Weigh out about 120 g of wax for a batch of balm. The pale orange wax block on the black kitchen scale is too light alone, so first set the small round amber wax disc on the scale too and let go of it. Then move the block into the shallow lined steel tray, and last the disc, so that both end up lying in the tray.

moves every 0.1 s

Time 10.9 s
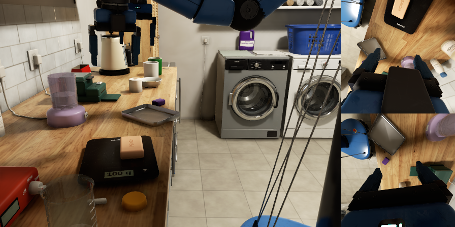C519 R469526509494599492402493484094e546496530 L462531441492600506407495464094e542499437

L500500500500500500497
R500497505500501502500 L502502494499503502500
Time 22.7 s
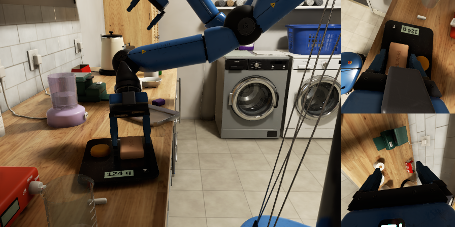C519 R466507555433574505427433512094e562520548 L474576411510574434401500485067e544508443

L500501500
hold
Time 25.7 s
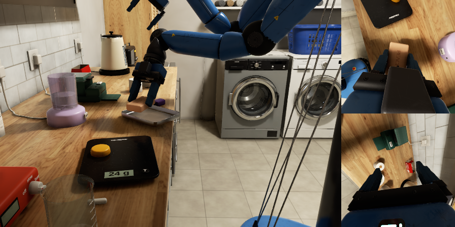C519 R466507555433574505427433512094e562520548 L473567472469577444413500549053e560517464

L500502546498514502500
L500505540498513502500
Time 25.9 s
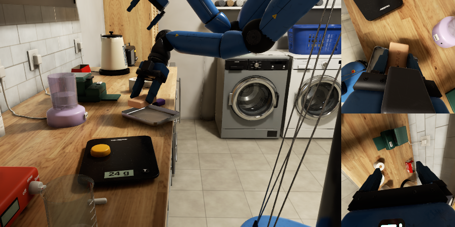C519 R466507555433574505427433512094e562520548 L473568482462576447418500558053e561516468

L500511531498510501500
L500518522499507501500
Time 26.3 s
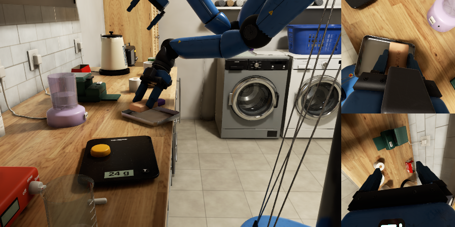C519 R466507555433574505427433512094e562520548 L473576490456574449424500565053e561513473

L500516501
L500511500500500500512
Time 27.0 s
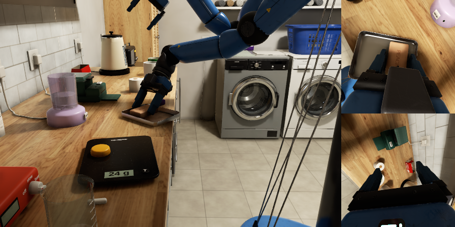C519 R466507555433574505427433512094e562520548 L473580490456574449424500565065e559511475

L500491499
L499482498
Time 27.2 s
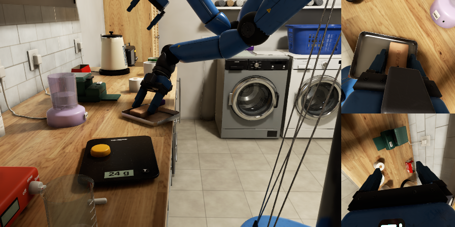C519 R466507555433574505427433512094e562520548 L473578490456574449424500565065e560512474

L498476489501503499497
L496472479501506499500
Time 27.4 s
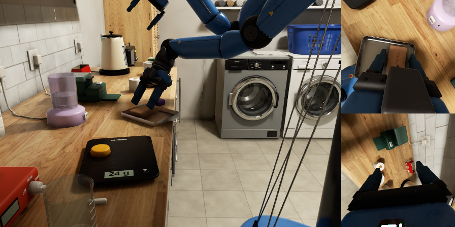C519 R466507556433574505427433512094e562520548 L472573488456575450425500567065e562515471

L495480466501508499500
L493491456501510499500
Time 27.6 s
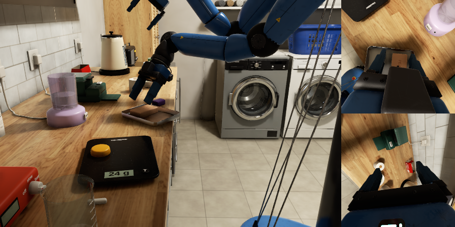C519 R466507556433574505427433512094e562520548 L471569484454575453428500570065e566520465

L491497453500512499500
L491498453500512499500
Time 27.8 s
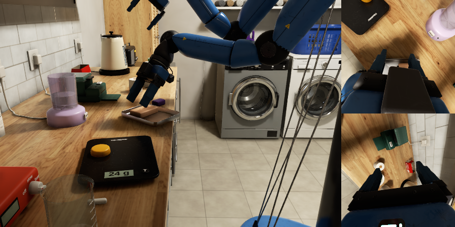C519 R466507555433574505427433512094e562520548 L469567471450576459437500577062e569525458

L491499453500512499500
L491499454500512500500
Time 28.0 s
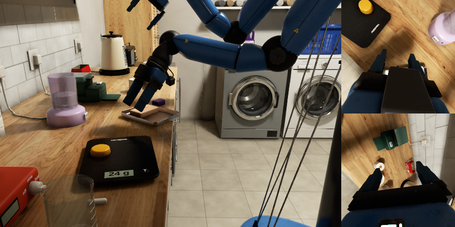C519 R466507555433574505427433512094e562520548 L467567460447577464444500583062e572527452

L492498454500512500500
L492498454500512500500
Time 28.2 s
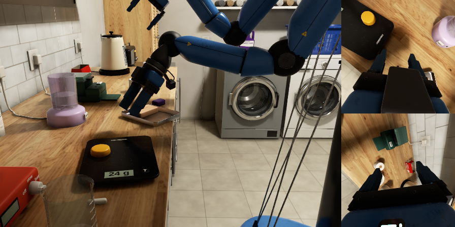C519 R466507555433574505427433512094e562520548 L465567450444577470452500588062e575529446

L492498454500511501500
L491498454500511502500
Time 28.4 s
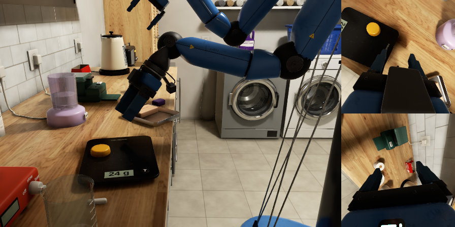C519 R466507555433574505427433512094e562520548 L464567440442577475460500592062e576530442

L491498454500512502500
L492498456499512502500
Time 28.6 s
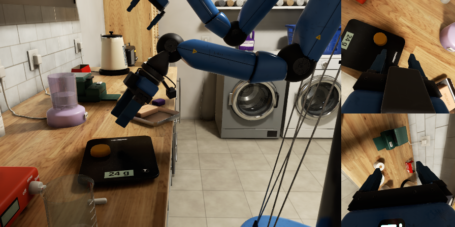C519 R466507555433574505427433512094e562520548 L462566429438576481469499595062e577531438

L494498461499510502500
L495498468499508501500
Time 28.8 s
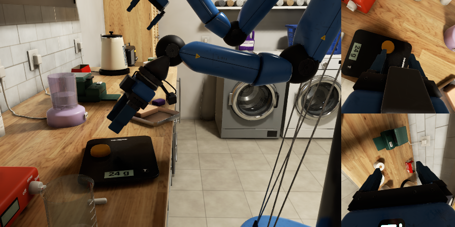C519 R466507555433574505427433512094e562520548 L460566422436575484475499597062e577531434

L495498476499506501500
L497499482499504501500
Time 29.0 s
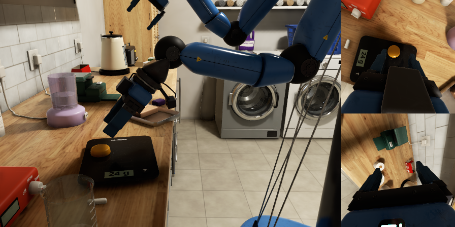C519 R466507555433574505427433512094e562520548 L459566414435575488482500598062e576530432

L499499491500502501500
hold
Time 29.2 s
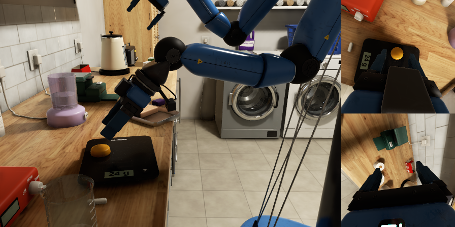C519 R466507555433574505427433512094e562520548 L459565412434574489484500599062e576530431

L500500500
hold
L499500500
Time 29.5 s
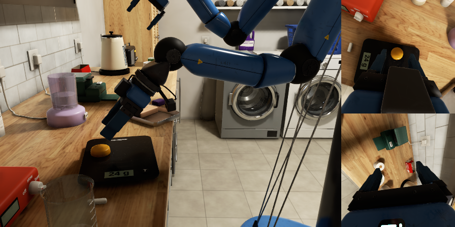C519 R466507555433574505427433512094e562520548 L459565412434574489484500599062e576530431

L495504500
L491509499
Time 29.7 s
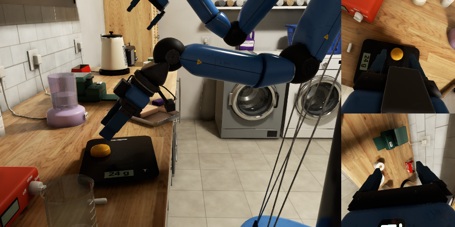C519 R466507555433574505427433512094e562520548 L458566412434574489484500599062e575530431

L488513498
L488515499
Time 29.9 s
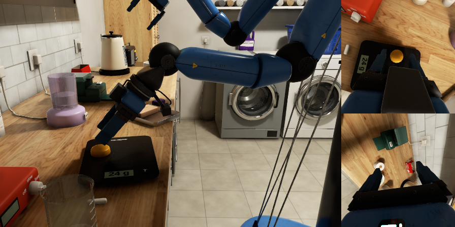C519 R466507555433574505427433512094e562520548 L455569411434574489484500599062e573529430

L492515499
L496514500
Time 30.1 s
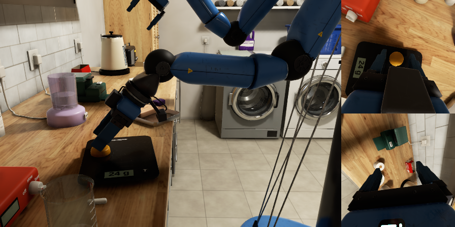C519 R466507555433574505427433512094e562520548 L453572411434574489484500599062e571528430

L499511500
L500508500
